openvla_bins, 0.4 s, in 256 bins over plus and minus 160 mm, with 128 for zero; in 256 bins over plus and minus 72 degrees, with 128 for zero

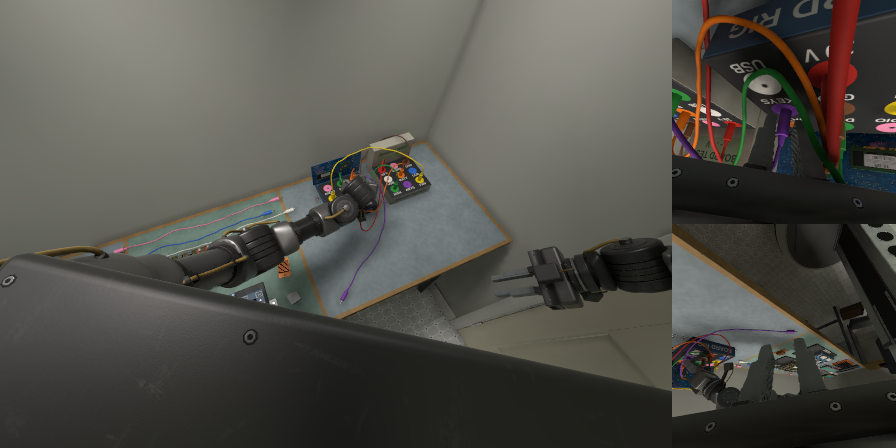R 366 139 550, -64 34 69, -7 87 -49, 23. L 84 -134 873, 11 -24 97, -99 -14 8, 18. Base. Head 12 60. Camera 759, 0 -50 -87

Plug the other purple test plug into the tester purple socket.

62 123 140 128 118 107 62 126 128 104 128 128 129 41 128 128 128 128 128
